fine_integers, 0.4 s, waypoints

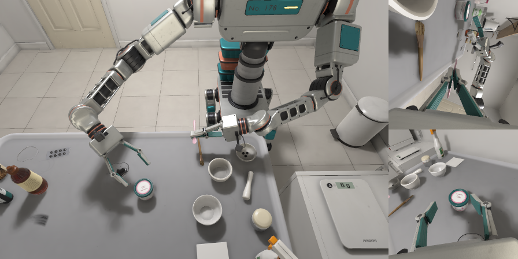R 678 -523 89, 53 65 -54, 77 -63 -1, 92. L 516 -311 85, 0 -96 -28, 0 -28 96, 3. Camera 1015 -304 790, -60 -1 -80, 0 100 -1
67827,-52258,8884,-22148,-10438,-11982,9236,51570,-31086,8465,18514,-3,-8,298

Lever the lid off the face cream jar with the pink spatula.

70511,-51407,2908,-22541,-9390,-12883,9235,51595,-31091,8465,18510,-4,-8,0
